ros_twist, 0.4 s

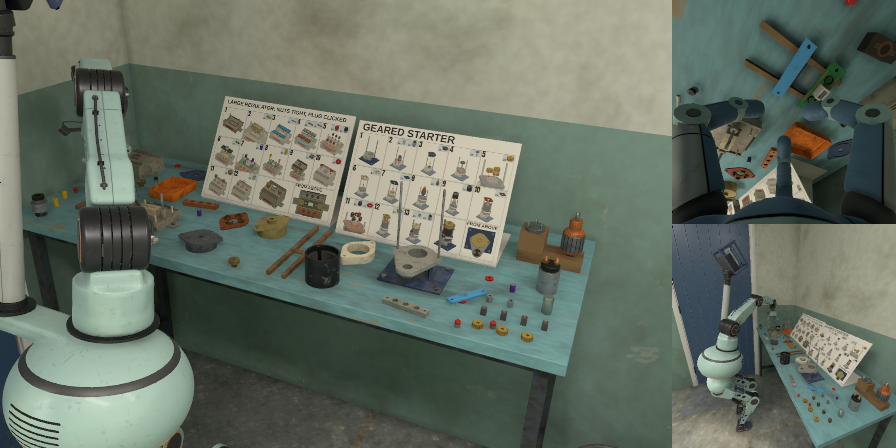R 447 481 111, 6 -1 -100, 100 6 6, 46, tips 0 -32 136, 26 15 132, -26 15 132. Base. Camera -833 -809 783, 82 38 -44, 42 -91 1

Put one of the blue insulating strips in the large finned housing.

twist: {linear: {x: 0.013, y: 0.053, z: -0.088}, angular: {x: 0.01, y: 0.00, z: -0.09}}
gripper: {position: 0.040}
thumb: {thumb_x: 0.000, thumb_y: 0.003, thumb_z: -0.008}
index: {index_x: -0.003, index_y: -0.003, index_z: -0.001}
middle: {middle_x: 0.003, middle_y: -0.002, middle_z: -0.002}
cmd_vel: {linear: {x: 0.000, y: 0.000}, angular: {z: 0.000}}
